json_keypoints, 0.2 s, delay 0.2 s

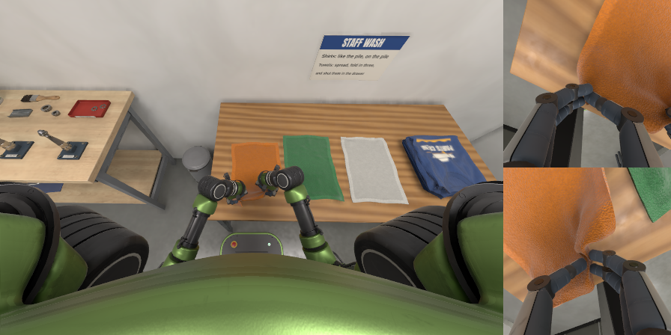R 357 -68 910, 0 1 -100, -47 -88 0, 1, tips 0 -8 142, 12 11 145, -12 10 145. L 319 67 907, 0 0 -100, 42 -91 0, 0, tips 0 5 141, 12 -1 142, -12 -9 146. Base. Head 0 63. Camera 94 0 1664, 45 0 -89, 0 -100 0
{"right": {"points": [357.1, -68.5, 1030.4, 362.1, -58.3, 910.4, 351.9, -77.3, 910.3], "thumb": [0.0, -8.3, 141.5], "index": [11.5, 10.8, 144.9], "middle": [-11.5, 9.8, 144.9]}, "left": {"points": [318.6, 66.4, 1027.0, 323.2, 57.7, 907.0, 314.9, 75.9, 907.0], "thumb": [0.0, 4.6, 141.1], "index": [11.5, -0.8, 142.2], "middle": [-11.5, -9.0, 145.6]}, "base": [0.0, 0.0, 0.000], "head": [-0.002, 1.099]}

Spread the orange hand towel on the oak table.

{"right": {"points": [381.3, -64.5, 1035.5, 385.9, -55.1, 915.5, 376.4, -72.8, 915.4], "thumb": [0.0, 7.5, 133.8], "index": [11.5, -4.0, 138.4], "middle": [-11.5, -3.9, 138.1]}, "left": {"points": [344.8, 65.6, 1024.5, 349.4, 57.0, 904.5, 341.1, 75.1, 904.5], "thumb": [0.0, -10.4, 133.0], "index": [11.5, 7.2, 138.0], "middle": [-11.5, 8.5, 137.2]}, "base": [0.1, 0.1, 0.000]}
